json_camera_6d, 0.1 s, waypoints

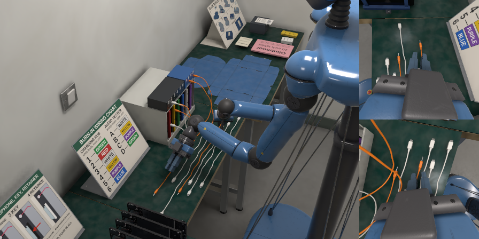R 211 15 2170, 0 32 95, 100 0 0, 14. L -41 210 1850, -50 86 -5, -75 -40 52, 12. Base. Camera 1395, -1 -79 -62
{"right": {"position": [0.211, 0.015, 2.170], "rotation": [0.004, -0.948, 0.319, 1.000, 0.002, -0.004], "gripper": 0.014}, "left": {"position": [-0.041, 0.210, 1.850], "rotation": [-0.432, -0.301, -0.850, -0.751, -0.402, 0.524], "gripper": 0.012}, "base": [0.000, 0.000, 0.000]}

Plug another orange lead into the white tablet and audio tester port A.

{"right": {"position": [0.183, 0.013, 2.186], "rotation": [0.135, -0.925, 0.356, 0.987, 0.094, -0.129], "gripper": 0.014}, "left": {"position": [-0.084, 0.243, 1.828], "rotation": [-0.336, -0.259, -0.906, -0.860, -0.308, 0.407], "gripper": 0.012}, "base": [0.001, 0.000, 0.000]}
